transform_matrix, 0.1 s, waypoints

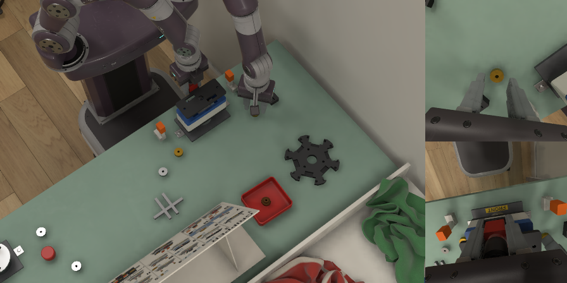R 293 55 124, 0 -1 -100, -2 100 -1, 31. L 420 189 47, 1 0 -100, -78 -63 -1, 38. Base. Camera 1168 -433 1833, -37 23 -90, 58 81 -3
right matrix: -1.000 -0.020 -0.005 0.293 -0.020 1.000 -0.005 0.055 0.005 -0.005 -1.000 0.124; gripper: 0.031
left matrix: 0.631 -0.775 0.013 0.420 -0.776 -0.631 0.000 0.189 0.008 -0.010 -1.000 0.047; gripper: 0.038
base: 0.000 0.000 0.000

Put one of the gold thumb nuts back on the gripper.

right matrix: -1.000 -0.020 -0.004 0.294 -0.020 1.000 0.001 0.055 0.004 0.001 -1.000 0.120; gripper: 0.000
left matrix: 0.620 -0.784 0.012 0.420 -0.784 -0.621 0.001 0.189 0.006 -0.010 -1.000 0.047
base: 0.000 0.000 -0.001
